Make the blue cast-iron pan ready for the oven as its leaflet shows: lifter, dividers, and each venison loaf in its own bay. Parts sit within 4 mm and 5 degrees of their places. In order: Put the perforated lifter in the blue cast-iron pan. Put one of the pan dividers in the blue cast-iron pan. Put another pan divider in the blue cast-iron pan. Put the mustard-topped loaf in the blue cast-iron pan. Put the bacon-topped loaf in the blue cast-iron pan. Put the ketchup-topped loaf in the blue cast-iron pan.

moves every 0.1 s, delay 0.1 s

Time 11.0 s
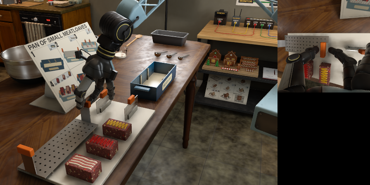C528 R454614446458590489540529587027t500474676i530625657m500524678r470625657e571491497

Rt500505500m500495500
Rt500505500m500495500
Rt500505500m500495500
Rt500500501m500495500
Rt500499500m500499500
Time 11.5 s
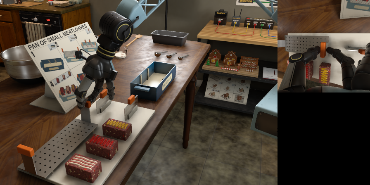C528 R454614446458590489540529587014t500480676i530625657m500517678r470625657e571491497

Rt500506497i500498502m500491496r500498502
Rt500515494i500494505m500480491r500494505
R500500500t500523490i500493506m500469484r500493506
Ri500492506r500492506
Ri500492506r500492506
Ri500492506r500492506
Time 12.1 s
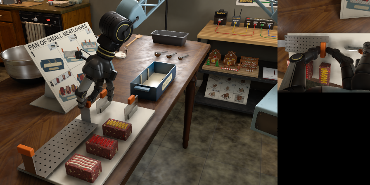C528 R454614446458590489540529587009t500482675i530618662m500515677r470618662e571491497

R500488500499500500500i500492505r500492505
R500472500498500499500i500492505r500492505
R501457501i500492505r500492505
R501448500498499499500i500492505r500492505
R505450507497499498500i500492505r500492505e524492511
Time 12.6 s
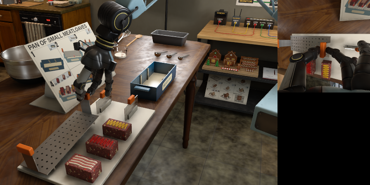C528 R454604447459591488540529587010t500481676i530606670m500514677r470606670e575488498

R512457519496499498500i500492504r500492504e528495517
R520473532496499498500e533500524
R527488541496500498500
R530498546496500498500t500522489i500498501m500471486r500498501
R531500547496499498500
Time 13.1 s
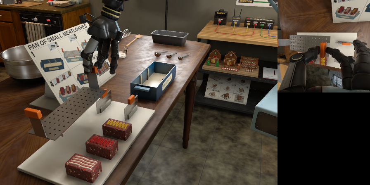C528 R462586458463592485541531586010t500481676i530596676m500514677r470596676e590485507

R531500547496499498500
R531500547e539512526
R531500547497500499500e539512523
R531500546496500498500e537514522
R531500547496500498500e536516521
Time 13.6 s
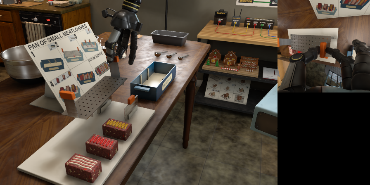C528 R479586483466592481541533585010t500481676i530595676m500514677r470595676e611490520

R530500547496499498500e535516520
R531499546497499498500e534517518
R531500546497500498500e533517516
R530500546497500498500e531517514
R530499547497500498500e529516512
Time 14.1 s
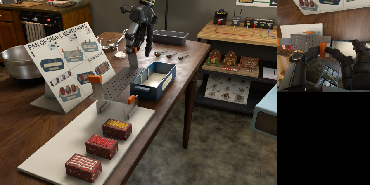C528 R496586508469592477542535584010t500481676i530595676m500514677r470595676e630498529

R530500546497500498500e528516511
R531499546497499498500e526516509
R531499546496499498500e524516508
R530500546
R530500546497500498500
